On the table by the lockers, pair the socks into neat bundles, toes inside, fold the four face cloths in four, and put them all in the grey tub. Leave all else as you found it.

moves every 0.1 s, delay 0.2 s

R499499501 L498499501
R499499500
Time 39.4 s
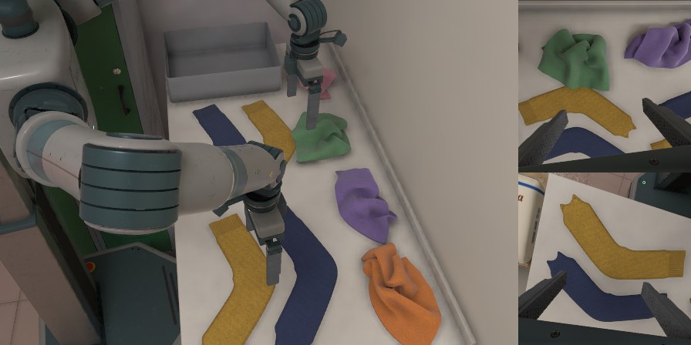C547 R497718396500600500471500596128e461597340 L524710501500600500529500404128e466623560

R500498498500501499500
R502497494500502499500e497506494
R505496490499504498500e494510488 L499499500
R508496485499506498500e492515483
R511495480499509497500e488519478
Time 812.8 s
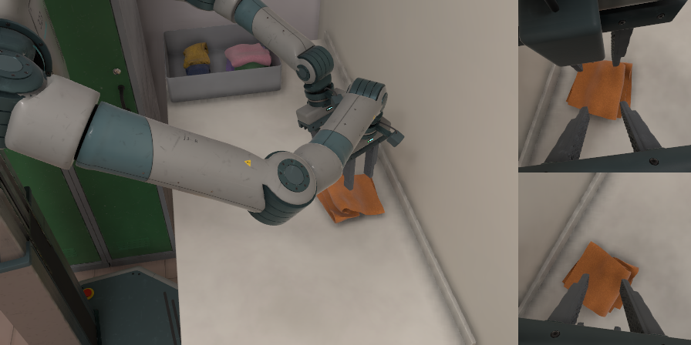C547 R558730457507600503419508442057e503653385 L545729474525595480420509441057e464642540

R506497503496477499500 L492498495496478501500e498504500
R506498503497478499503 L492499495496478501500
R505498504497480498500 L493499495497480500500
R503499504497481498500 L493499494497481500505
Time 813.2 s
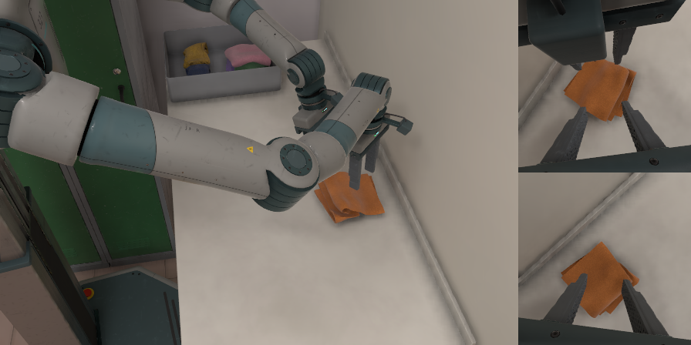C547 R560729458507600500438504422063e504650390 L542729472529594483438505422059e463643541

R502499505498481498500 L494499494498481499500
R503499505498481498504 L495499493498481499500
R503499505498481498500e501494510 L496500492499481499500
R503500506498482497500e501494509 L496500491499482498504
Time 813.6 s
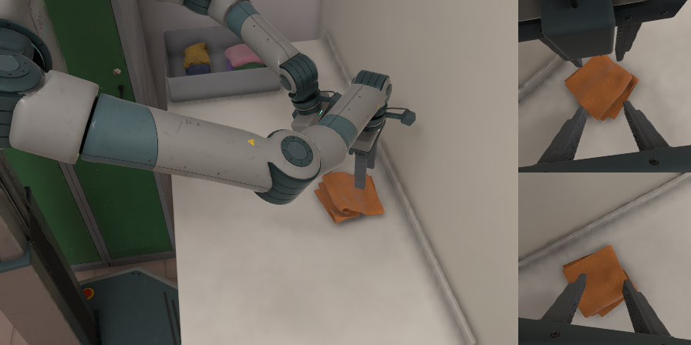C547 R562729460510600498460502408067e505648393 L540729470533594488459502409064e462646540

R502500507499482497500 L496501491499482498500
R501501507499482497505 L496501491499481498500
R500501508499481497500 L497501491499481498500
R500501508499481497500 L497502490499481498505
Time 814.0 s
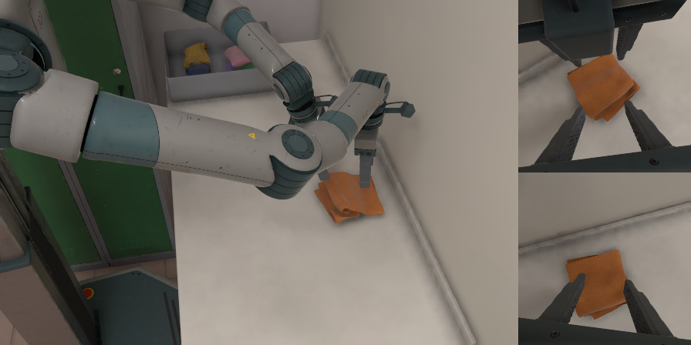C547 R563729462512599499477502403072e505647394 L540729468536593493477502403068e462648538

R500502508499481497500 L497502490499481498500e504507481
R500502508499481497504 L498502491500481498500e504507479
R500503508499481498500 L498503491500482498500
R500504508500482498500 L498505491500482498500
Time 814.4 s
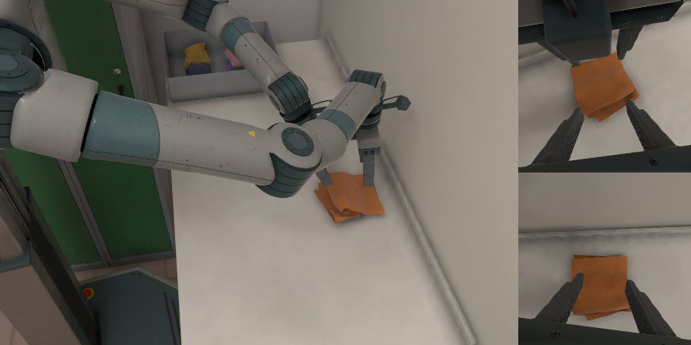C547 R564730464516599500499501400076e505647395 L539730465539592500499501400073e463652533

R499508508500483498500 L498508492500483498500
R498512507500485498500 L499511493500485499500
R498513506500488498500 L499513494500488499500
R498511504501491498500 L499511496500491500500
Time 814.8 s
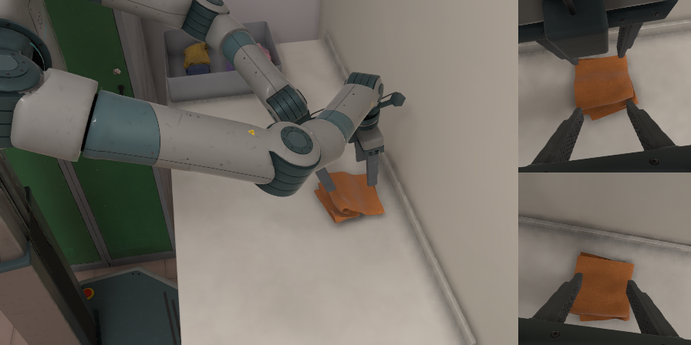C547 R564733467518598504522500402076e505647396 L539733462540591509521500402073e463656524

L499507498500494500500
hold
R499500500500499500500
hold
